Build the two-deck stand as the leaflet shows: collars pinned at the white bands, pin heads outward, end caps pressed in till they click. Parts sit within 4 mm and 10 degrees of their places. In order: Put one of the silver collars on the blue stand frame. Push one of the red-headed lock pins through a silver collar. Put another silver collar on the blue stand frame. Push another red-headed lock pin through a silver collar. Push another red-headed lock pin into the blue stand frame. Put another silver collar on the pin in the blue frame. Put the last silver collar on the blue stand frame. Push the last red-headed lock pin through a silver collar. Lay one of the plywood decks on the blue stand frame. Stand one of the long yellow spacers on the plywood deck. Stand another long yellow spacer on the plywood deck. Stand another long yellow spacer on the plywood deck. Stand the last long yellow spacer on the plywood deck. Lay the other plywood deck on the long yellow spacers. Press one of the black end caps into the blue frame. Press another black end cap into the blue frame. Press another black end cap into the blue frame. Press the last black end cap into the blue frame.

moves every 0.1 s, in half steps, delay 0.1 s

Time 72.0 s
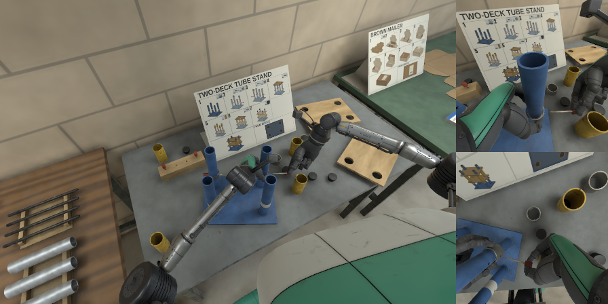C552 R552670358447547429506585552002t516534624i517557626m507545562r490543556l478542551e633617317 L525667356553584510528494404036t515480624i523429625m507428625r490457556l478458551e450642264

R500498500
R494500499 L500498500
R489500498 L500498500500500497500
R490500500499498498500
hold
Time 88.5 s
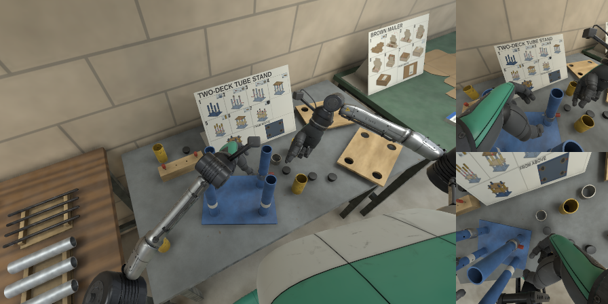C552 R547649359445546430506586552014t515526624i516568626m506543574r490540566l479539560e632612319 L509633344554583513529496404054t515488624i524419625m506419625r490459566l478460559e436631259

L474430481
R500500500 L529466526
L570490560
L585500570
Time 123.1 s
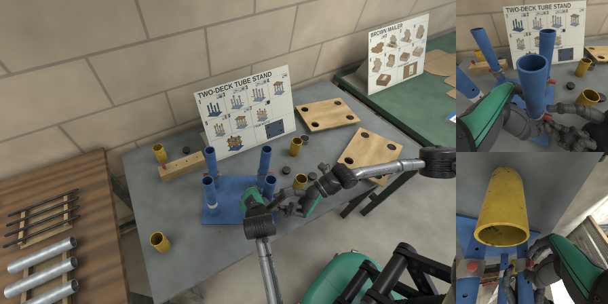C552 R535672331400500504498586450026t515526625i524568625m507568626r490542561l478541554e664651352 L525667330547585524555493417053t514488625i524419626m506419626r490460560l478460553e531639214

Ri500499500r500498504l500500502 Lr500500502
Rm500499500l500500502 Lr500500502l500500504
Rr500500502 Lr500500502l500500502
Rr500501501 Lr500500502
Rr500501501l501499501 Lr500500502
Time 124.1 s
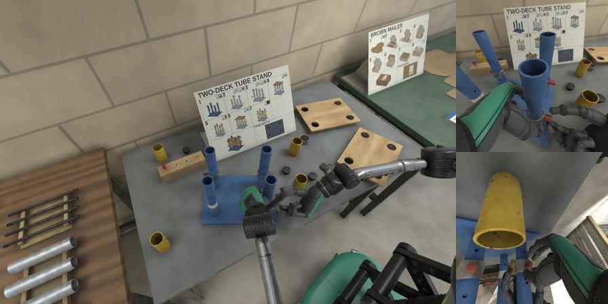C552 R538672331400500504498586449025t515527624i524567625m507567626r490540566l479539560e666651352 L525664329547585524555493417054t515488625i524419626m506419626r490460566l478461559e531639214

R534474500 L496448498
R528450502e521482519 L496442498
R525428504t500496500i500503500m500503499e513474525 L496434498
R531416515506498495500t500491500i500509500m500509499e513464532 L494416499e482472513
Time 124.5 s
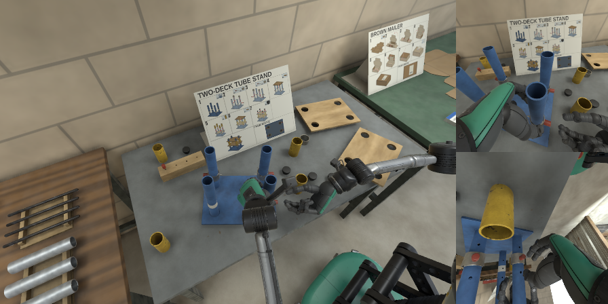C552 R545664331400500504498586450026t515527624i524567625m507567626r490540566l479539560e673649355 L524652329547585524555493417054t515488625i524419626m506419626r490460566l478461559e529636216

R541420532513496488500t500486500i500514500m500514500e517450537 L494400499
R553448563522494479500t500486500i500513500m500514500e526438540 L497394500
R563478588531492471500 L496396498502500499500t500497500i500503500m500503500
R566496598534490465500 L490404493500496497500t500492500i500508500m500509500
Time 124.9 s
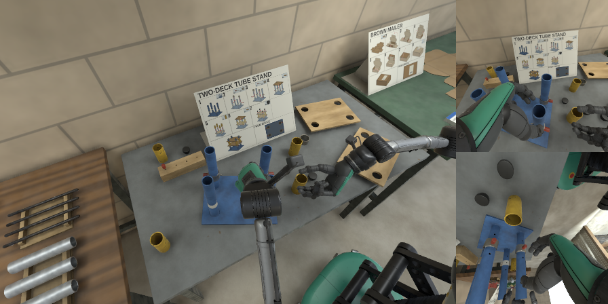C552 R553651338400509502507590458052t515514624i524581625m507580625r490540566l479539560e677639362 L523634328547585524555494417054t515488625i524419626m506419626r490460566l478461559e525629220

R565502601536490464500 L484414484499490498500t500488500i500511500m500511500
R565502601536490464500i500501500 L480438480500488500500t501497499i500502499m500502499
R565502601536492464500 L479462478500486500500t501492498i500504499m500504498r500500498l501500499
R564504599536492464500 L488482487t500497500i500503500m500503500r500499500l501500500
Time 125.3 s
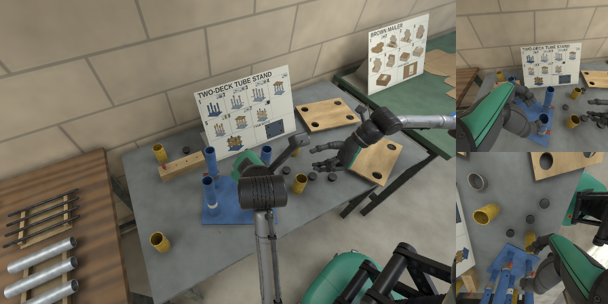C552 R570652362407537500537592486060t515509624i524584625m507584625r490540566l479539560e684627368 L519615325546585528561493421037t515479624i524427625m506427625r490460566l478461559e522623223

R564504599535492463500 Lt500498500i500502500m500502500r500499500
R565504601535490463500 Lt500494499i499504499m500504499r500500499l500500499
R565504601536490464500 L500500500t500499500i500501500m500501500r500500501l500500501
R566506598536492464500 Lt500495499i500502500m500502500r500500499l500500499
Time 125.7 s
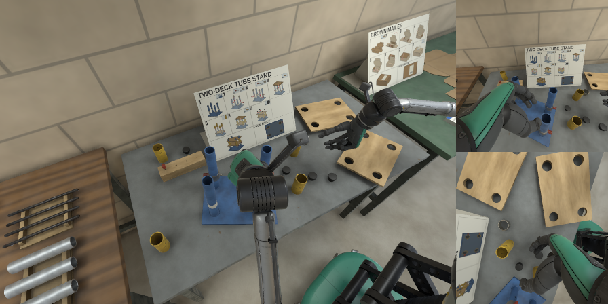C552 R586653383420560506560579512060t515509624i524584625m507584625r490540566l479539560e688619370 L518614324545585529563493422027t515474624i523431624m506432624r490460565l479461559e522622222

R564506597538492463500 Lt500503501i501499501m500499501r500500501l500500501
R563506598538492463500
R564506599536492464500
R566506598536492464500
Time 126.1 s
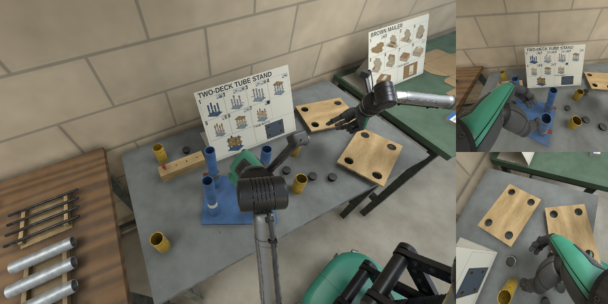C552 R601655404438576519577554535060t515509624i524584625m507584625r490540566l479539560e691615370 L518614324545585529563493422029t515475624i524431625m506431625r490460566l479461560e522622222

R564506597536492464500
R560506590534492465500
R554506582532492469500
R544506564525494477500
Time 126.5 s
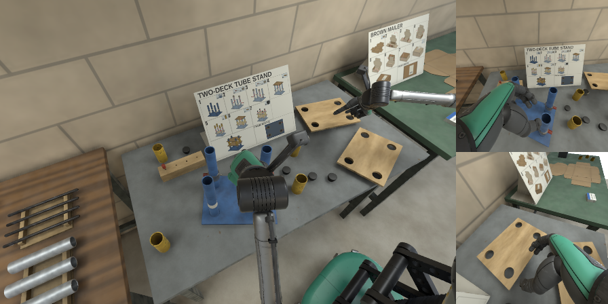C552 R615656424457583535584522550060t515509624i524584625m507584625r490540566l479539560e694612370 L518614324545585529563493422030t515476624i524431625m506431625r490460566l479461560e522622222

R529504543517496483500
R516502523
R505500506503500498500
hold
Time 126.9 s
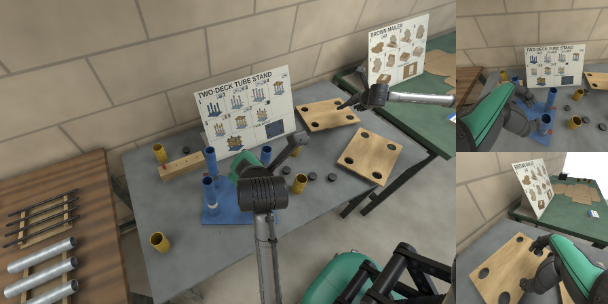C552 R621657432464583542584509554060t515509624i524584625m507584625r490540566l479539560e695612369 L518614324545585529563493422030t515476624i524431625m506431625r490460566l479461560e522622222

hold
hold
hold
R500500500 B502505498
B505514494
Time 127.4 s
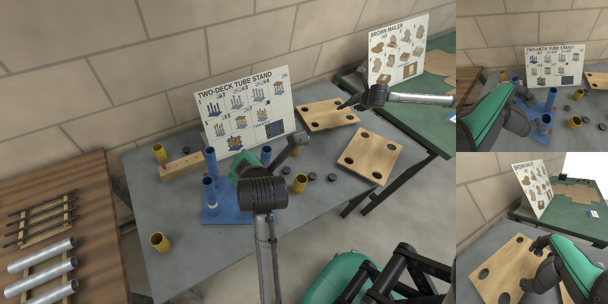C552 R621657432465583543584508553060t515509624i524584625m507584625r490540566l479539560e695612369 L518614324545585529563493422030t515476624i524431625m506431625r490460566l479461560e522622222

B509524489
B513533486
B517541483
B520548479
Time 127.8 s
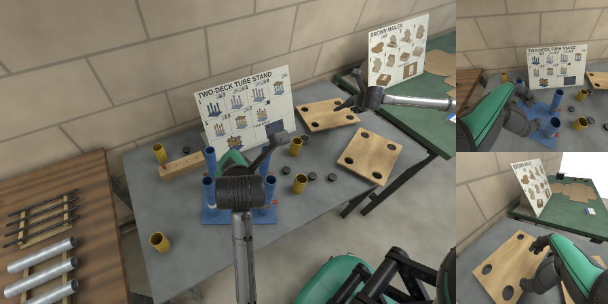C552 R616657429466583544586509551060t515509624i524584625m507584625r490540566l479539560e689612364 L509614324546585527560493420030t515476624i524431625m506431625r490460566l479461560e511622223

B522554476
B524558474
B525561473
B525562473
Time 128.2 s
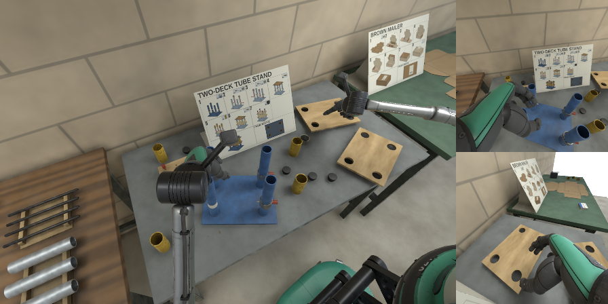C552 R604657423469583546589508544060t515509624i524584625m507584625r490540566l479539560e673612354 L490614327548585524554493416030t515476624i524431625m506431625r490460566l479461560e485622225

B525561474
B524559475
B522555476
B520550478
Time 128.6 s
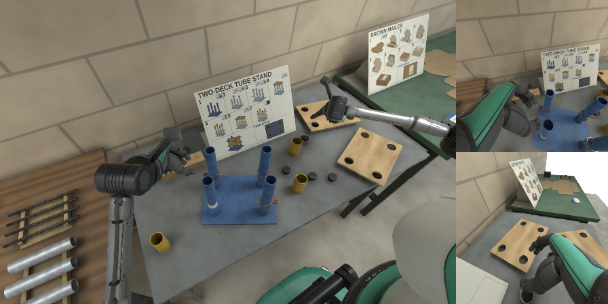C552 R590657417473583549593508537060t515509624i524584625m507584625r490540566l479539560e653612343 L468614330550585520547493412030t515476624i524431625m506431625r490460566l479461560e456622229

B517543481
B514534485
B510525489
B506516493
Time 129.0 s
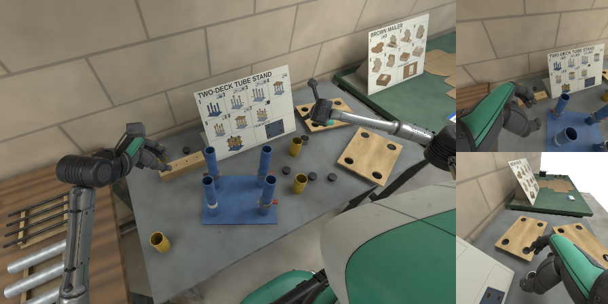C552 R580657414476583550594508532060t515509624i524584625m507584625r490540566l479539560e639612336 L454614334551584517542493410030t515476624i524431625m506431625r490460566l479461560e436622234

hold
hold
hold
hold
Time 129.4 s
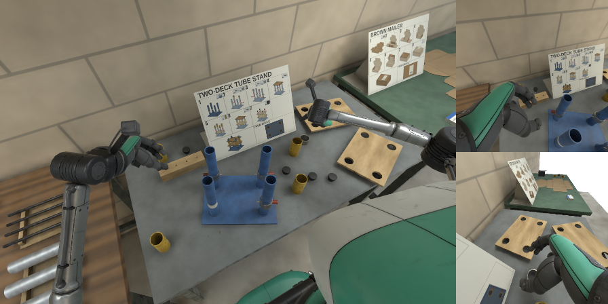C552 R580657414476583550595508531060t515509624i524584625m507584625r490540566l479539560e636612334 L453614334551585517541493409030t515476624i524431625m506431625r490460566l479461560e431622235

hold
hold
hold
hold
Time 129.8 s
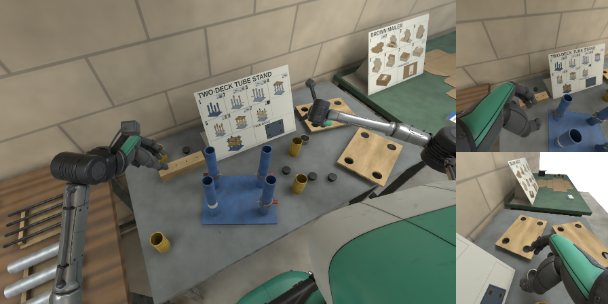C552 R580657414476583550595508531060t515509624i524584625m507584625r490540566l479539560e636612334 L453614334551585517541493409030t515476624i524431625m506431625r490460566l479461560e431622235

R502520499 L493518515496496505500
R502544496 L482540530494492512500
R503566493 L473562549490488520500
R503576493500502500500 L467578561488484524500
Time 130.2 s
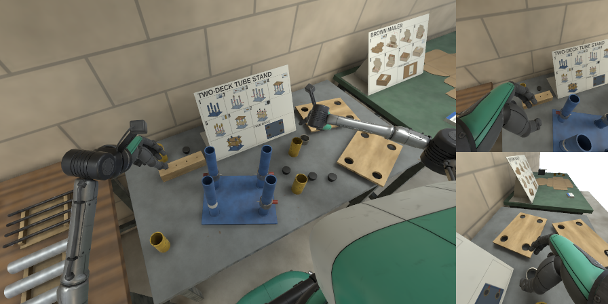C552 R580662413476583550595508531060t515509624i524584625m507584625r490540566l479539560e636614334 L451618338547587516544493411030t515476624i524431625m506431625r490460566l479461560e432622237

R504566495 L464590570487482527500
R502546496 L461594572485482528500
R502524496 L459594574485482531500
L461594572485480531500
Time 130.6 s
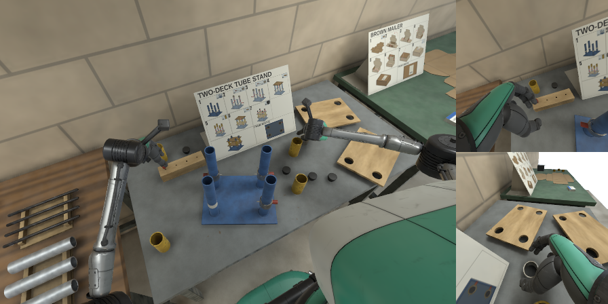C552 R581676412477583550595508530060t515509624i524584625m507584625r490540566l479539560e635618334 L443637352528595511556493418030t515476624i524431625m506431625r490460566l479461560e436625248

L463590568487480529500
L467582563487484527500
L473564549491488521500
L482542533494490516500
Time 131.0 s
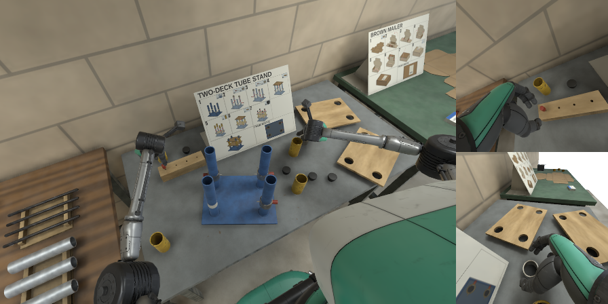C552 R581677412477583550595508530060t515509624i524584625m507584625r490540566l479539560e635618334 L434656367508600503567497426030t515476624i524431625m506431625r490460566l479461560e445626264

R500498500 L490520517
L496506505
hold
hold
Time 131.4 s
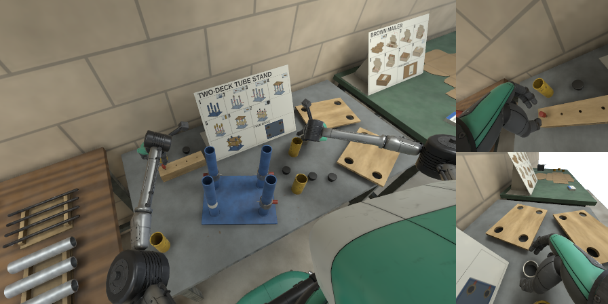C552 R581677412477583550595508530060t515509624i524584625m507584625r490540566l479539560e635618334 L431662372501600500571500429030t515476624i524431625m506431625r490460566l479461560e449626269

hold
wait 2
L498500501
hold
hold
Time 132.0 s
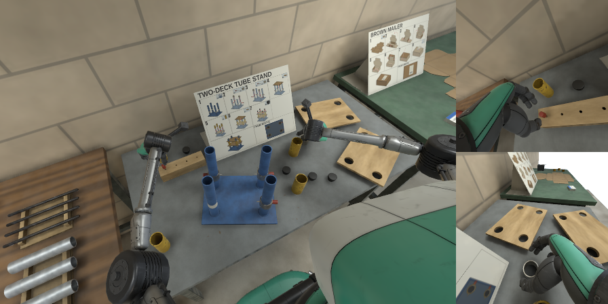C552 R581677412477583550595508530060t515509624i524584625m507584625r490540566l479539560e635618334 L431663372500600501571500429030t515476624i524431625m506431625r490460566l479461560e449626269

hold
R502516499498500501500 L500514497501500502500
R503532498497500500500 L502530496502498503500
R503538498 L500536497
R502536499 L499532498e499506496
